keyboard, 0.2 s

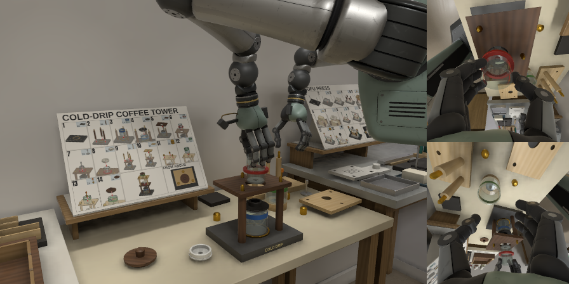R 266 235 1112, -15 97 -21, 81 0 -58, 64, tips 0 -42 145, 23 39 146, 0 39 147, -23 39 147. L 115 219 874, 16 98 6, -37 0 93, 50, tips 0 32 145, 23 -28 146, 0 -35 147, -23 -28 146. Base. Camera 466, 0 20 98, 100 1 0

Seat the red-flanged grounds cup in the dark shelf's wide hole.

L> a1 f2 x15
